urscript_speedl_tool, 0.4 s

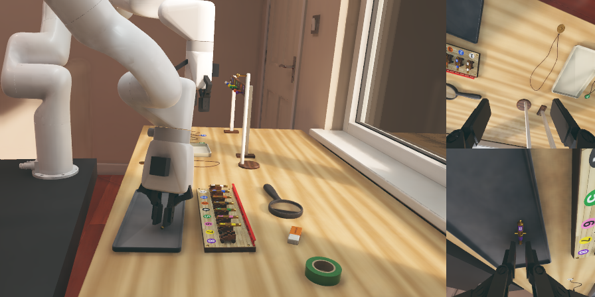R -106 352 728, -7 97 -25, 96 0 -27, 15. L -64 181 1099, 0 100 0, -42 0 91, 89. Camera 392, 1 27 96, 100 -5 0

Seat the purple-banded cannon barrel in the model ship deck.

speedl(in_tool([0.003, -0.001, 0.012, 0.00, 0.00, 0.00]), a=5) # right
rq_move(212) # right
speedl(in_tool([0.000, 0.000, 0.000, 0.00, 0.00, 0.00]), a=5) # left
rq_move(0) # left
